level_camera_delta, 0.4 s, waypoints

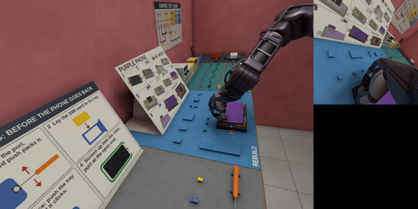R 182 357 553, -5 100 -2, -24 0 97, 21, tips 14 15 91, 14 61 92, 5 37 57, -8 35 51, -18 34 46. Base. Camera 1201, -5 45 89, 99 12 0

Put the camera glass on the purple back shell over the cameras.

R506492502497516502497t499502499i500496499m500500500r500500501l500500500
